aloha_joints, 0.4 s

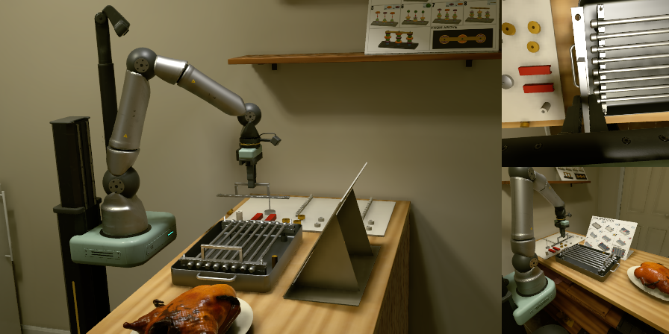R joints -13 9 9 115 -2 55 21, 428 150 178, 0 0 -100, 3 -100 0, 9. Torso joints 496. Base. Camera 1052 -1711 690, -31 92 -23, 95 31 -4
[-0.228, 0.165, 0.158, 2.014, -0.037, 0.967, 0.375, 0.08, 0.496, 0.000, 0.000, 0.000]

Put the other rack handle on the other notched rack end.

[-0.168, 0.240, 0.116, 2.030, -0.054, 0.873, 0.293, 0.00, 0.496, 0.000, 0.000, 0.000]
